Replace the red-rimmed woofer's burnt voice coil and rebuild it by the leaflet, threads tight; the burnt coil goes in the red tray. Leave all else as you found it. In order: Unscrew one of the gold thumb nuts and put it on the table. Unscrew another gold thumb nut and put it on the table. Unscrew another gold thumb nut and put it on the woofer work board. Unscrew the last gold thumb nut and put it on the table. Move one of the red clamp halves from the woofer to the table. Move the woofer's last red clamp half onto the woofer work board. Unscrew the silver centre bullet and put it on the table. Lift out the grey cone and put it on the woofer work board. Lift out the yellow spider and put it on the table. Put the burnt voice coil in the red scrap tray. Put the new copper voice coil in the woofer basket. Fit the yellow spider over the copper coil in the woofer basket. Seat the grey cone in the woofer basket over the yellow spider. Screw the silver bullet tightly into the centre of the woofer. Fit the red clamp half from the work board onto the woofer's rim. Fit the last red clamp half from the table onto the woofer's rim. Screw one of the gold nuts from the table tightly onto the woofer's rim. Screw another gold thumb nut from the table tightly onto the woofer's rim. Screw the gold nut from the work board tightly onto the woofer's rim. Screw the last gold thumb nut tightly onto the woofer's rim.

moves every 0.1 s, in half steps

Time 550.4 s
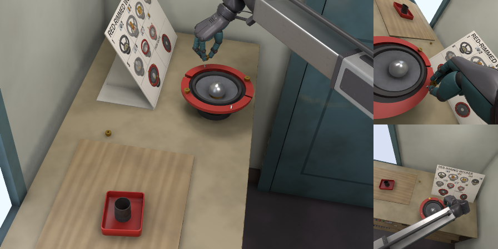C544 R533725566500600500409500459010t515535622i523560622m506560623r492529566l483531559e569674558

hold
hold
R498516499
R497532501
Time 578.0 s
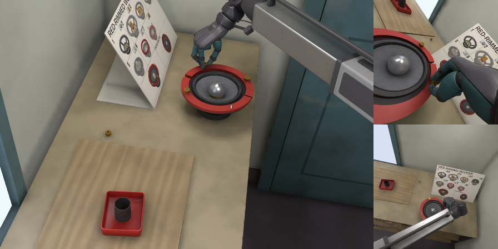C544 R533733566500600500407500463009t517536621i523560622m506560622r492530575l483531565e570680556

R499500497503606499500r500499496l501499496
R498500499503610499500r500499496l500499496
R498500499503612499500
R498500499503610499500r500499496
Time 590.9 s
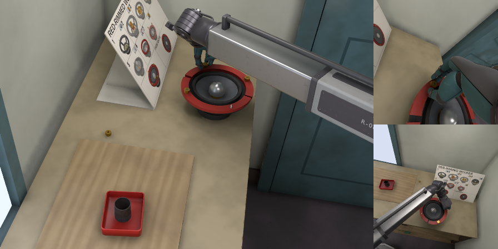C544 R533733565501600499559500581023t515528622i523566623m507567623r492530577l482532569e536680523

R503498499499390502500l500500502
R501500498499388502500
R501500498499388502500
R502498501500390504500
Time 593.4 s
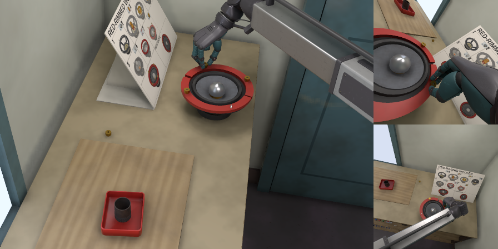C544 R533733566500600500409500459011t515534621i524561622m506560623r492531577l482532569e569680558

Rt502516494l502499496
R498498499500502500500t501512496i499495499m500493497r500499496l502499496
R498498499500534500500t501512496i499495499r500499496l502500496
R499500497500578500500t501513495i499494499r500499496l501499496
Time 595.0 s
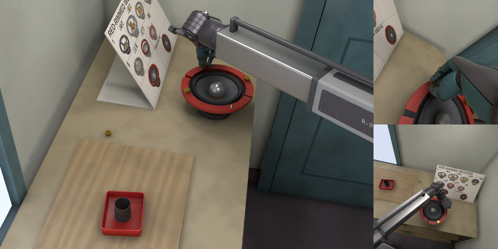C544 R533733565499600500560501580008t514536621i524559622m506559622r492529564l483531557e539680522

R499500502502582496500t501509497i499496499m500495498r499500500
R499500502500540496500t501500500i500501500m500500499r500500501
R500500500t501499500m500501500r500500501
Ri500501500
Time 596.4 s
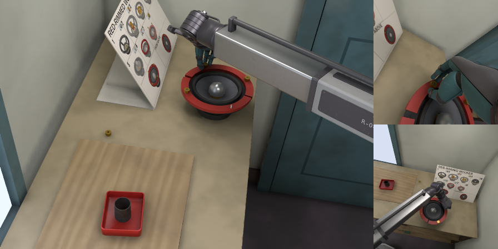C544 R533733565500600499544501590023t515528622i524566622m506566623r492530572l482531564e541680521

R503498499500390500500r500501503
R503498499499388502500r500501503
R503498499499390502500r500501503
R502498501498394504500l500501502
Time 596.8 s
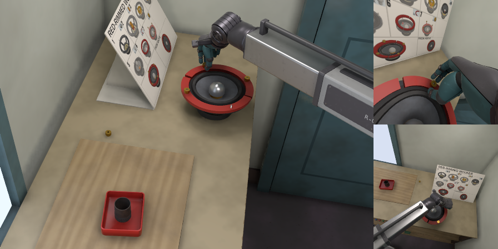C544 R533733565502600499465501594023t515528622i524566622m506566623r492531577l482531569e561680521

R502500501498392504500
R501500503498390504500
R501500503498388504500
R498500504498386504500
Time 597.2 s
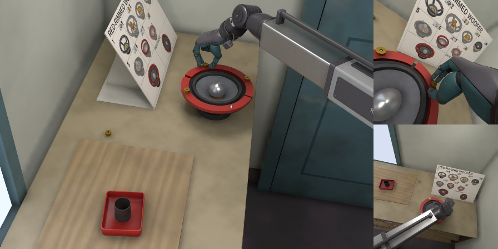C544 R533733565502600500408502539023t515528622i524566622m506566623r492532578l482532570e572680536

R499500502496388503500
R499500502496388503500
R499500502496412503500
R498500504497456501500
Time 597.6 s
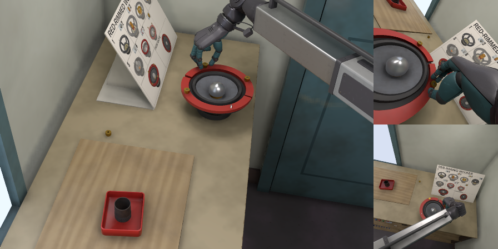C544 R533733566500600501405501469023t515528622i524566622m506566623r492532578l482532571e569680556

hold
R500498500
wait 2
R498500499t500501500i500502500m500498500
Rt500504500i500498500m500495500
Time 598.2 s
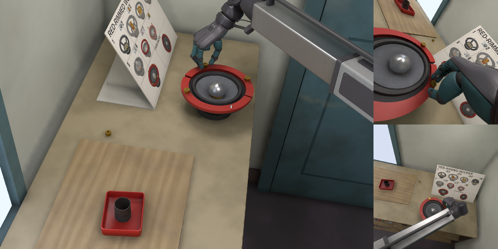C544 R533733566500600500409500459023t515528622i524567622m506566623r492532578l482532571e569680558

Ri500495500
Rt500504500i500492500m500495500
Rt500504500i500498500
Ri500498500m500499500
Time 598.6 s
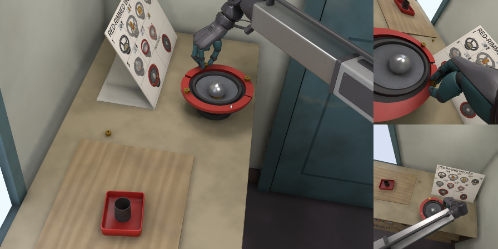C544 R533733566500600500409500459014t515532622i524561623m506561623r492532578l482532571e569680558

Rt500502499i499501500m500497499
Rt501509497i499496499m500494497r500499496l501500497
R498500499500508500500t501511496i499496499m499492497l502499496
R498500499500542500500t501512496i499495499m499492497r500499496
R499500497500578500500t501513495i499495499m499491497r500499496l502499496
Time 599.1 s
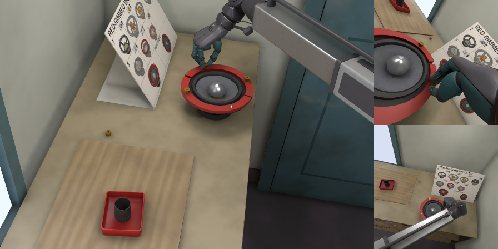C544 R533733566500600500406500465011t515534621i523560622m506560623r492531575l483531567e570680555

R499500497500596500500t501515495i499494499m500492497r500499496l501499496
R499500497503600499500t503517493i499493498m500491496r500499496
R498500499503600499500t505519492i499493498m500490495r500499496l501499496
R498500499503598499500t505518492r500499496l501500496
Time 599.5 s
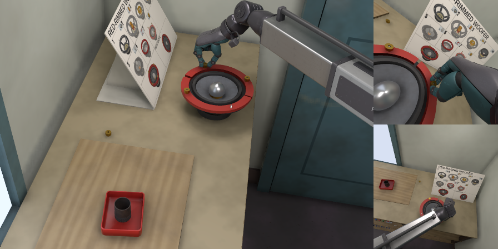C544 R533733566501600499410501543008t513536621i524559622m506559623r492530571l483530563e573680536

R498500499503598499500t506517493r500499496
R498498499504592500500t504513495i499494499m499492497
R498498499504558500500t501504499i499498500m500497499r500500501l500500501
R498498499503522499500t500499500i500501500m499500500r500501502l500500502
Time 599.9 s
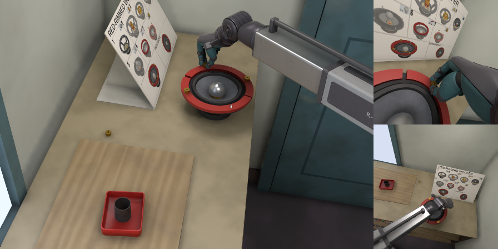C544 R533733565500600500450500587008t512536621i524559622m506560623r492529568l483530559e565680523

Rm500500499
Rt502499499i500502500m500500499
Rt501499500m500501500
Rt501497500i500504500m500503500
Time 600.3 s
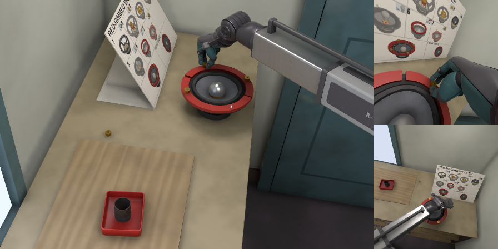C544 R533733565500600500452500588013t513533621i524561623m506562623r492530570l483530561e565680522

Rt500496500i500505500m500504500
Rt500497500i500505499
Rt501498500i500502500m500503500r499500503l500500503
Rt502499501r499500504
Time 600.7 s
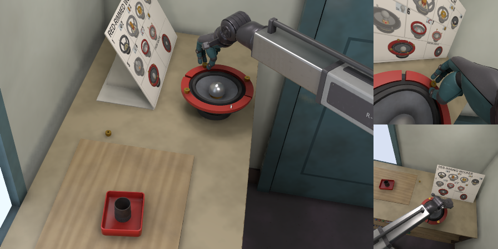C544 R533733565500600500452500588021t513530621i524566622m506566623r492530571l483530562e565680522

R499500502t502499501i500500501r499500505l499502505
Rt501499501r500501503l499502505
Ri500501500r500501504l499502506
Rl500501502
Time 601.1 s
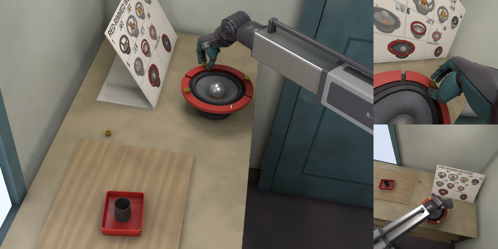C544 R533733565500600500452500588022t514529622i524566623m506567623r492530576l482532568e565680523

R498498499r500501502l500501502
R496478498l500500502
R487460494500498500500t501498500i500502500m500501500l500500502
R455462474500490500500
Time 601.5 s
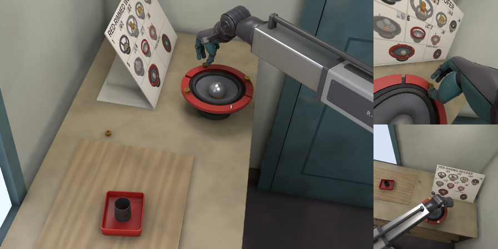C544 R531727564500600500451500587024t515528622i524567623m506567623r492531578l482532570e564676522

R421476453500482500500m500501500
R403490438500478500500
R400498427500476500500
R403500420499476502500
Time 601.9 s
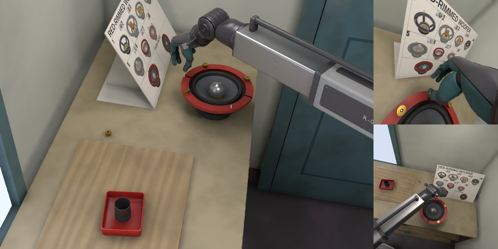C544 R513725552501600500439500579026t515527622i524568623m506568623r492531578l482532570e550673514

R407498417499476502500
R407498413497476501500
R408500411498476499500
R410500410500476500500
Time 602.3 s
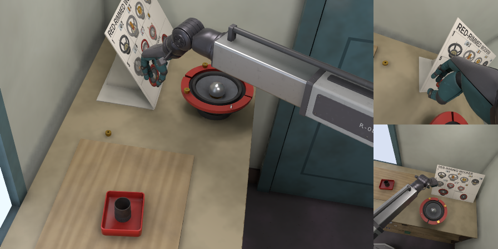C544 R490725531501600500424501565026t515527622i524568623m506568623r492531578l482532570e535673501

R410500410499476502500
R407502417499476502500
R402504426499478502500
R407518440499482502500
